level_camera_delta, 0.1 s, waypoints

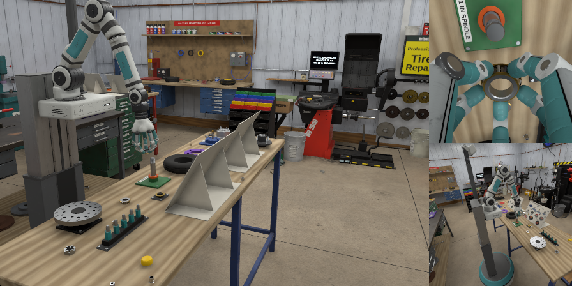R -316 488 1624, 11 99 -4, 17 -6 -98, 36, tips 0 -26 147, 25 -8 146, 16 21 146, -15 20 146, -24 -8 146. Base. Camera 670, 0 27 96, 100 -1 0

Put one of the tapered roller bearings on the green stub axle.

R515500532505500511486t500511495i485505493m494487494r508489494l514501494 B500500500
